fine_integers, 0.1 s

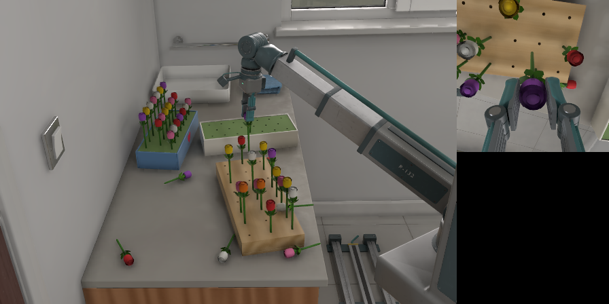R 705 269 274, 2 9 -100, 99 -17 0, 25. Base. Camera -567 1048 983, 76 -42 -49, -50 -87 -3
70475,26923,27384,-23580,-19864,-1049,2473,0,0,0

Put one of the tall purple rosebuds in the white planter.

76872,29431,26484,-23581,-19862,-1073,2193,2,1,-1
